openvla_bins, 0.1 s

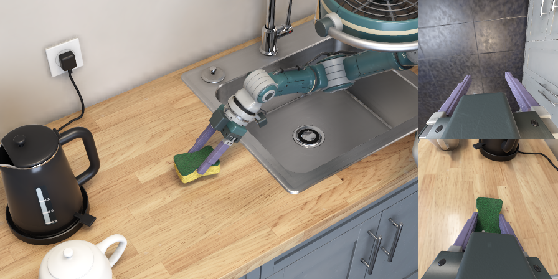R -26 48 1499, -60 71 37, -38 -66 65, 47. L 414 460 1155, 2 70 71, -54 -59 60, 80. Camera 2061, -2 -70 -71

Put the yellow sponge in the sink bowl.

133 119 122 128 128 128 147 128 128 128 128 128 128 255
